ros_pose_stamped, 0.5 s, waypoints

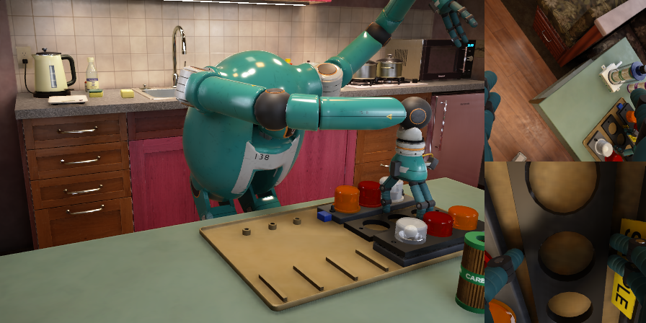R 605 41 24, 0 0 -100, 100 -7 0, 85, tips 0 -51 146, 12 51 147, -12 50 147. L 397 495 431, 60 19 -78, 65 -68 34, 126, tips 0 75 145, 12 -74 147, -12 -74 147. Base. Camera 1233 -755 418, -83 49 -27, 50 86 1
right_pose: {position: {x: 0.6051, y: 0.0408, z: 0.0243}, orientation: {x: -0.730, y: -0.683, z: -0.002, w: 0.001}}
right_gripper: {position: 0.0846}
right_thumb: {thumb_x: 0.0000, thumb_y: -0.0509, thumb_z: 0.1459}
right_index: {index_x: 0.0115, index_y: 0.0510, index_z: 0.1469}
right_middle: {middle_x: -0.0115, middle_y: 0.0505, middle_z: 0.1467}
left_pose: {position: {x: 0.3971, y: 0.4950, z: 0.4307}, orientation: {x: 0.854, y: 0.399, z: 0.331, w: 0.043}}
left_gripper: {position: 0.1261}
left_thumb: {thumb_x: 0.0000, thumb_y: 0.0751, thumb_z: 0.1454}
left_index: {index_x: 0.0115, index_y: -0.0741, index_z: 0.1465}
left_middle: {middle_x: -0.0115, middle_y: -0.0741, middle_z: 0.1465}
base: {forward: 0.0000, left: 0.0000, turn_left: 0.000}

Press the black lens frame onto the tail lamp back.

right_pose: {position: {x: 0.6047, y: 0.0408, z: 0.0217}, orientation: {x: -0.730, y: -0.683, z: 0.002, w: -0.001}}
right_gripper: {position: 0.0637}
right_thumb: {thumb_x: 0.0000, thumb_y: -0.0229, thumb_z: 0.1428}
right_index: {index_x: 0.0115, index_y: 0.0300, index_z: 0.1457}
right_middle: {middle_x: -0.0115, middle_y: 0.0280, middle_z: 0.1454}
base: {forward: -0.0001, left: -0.0001, turn_left: 0.000}
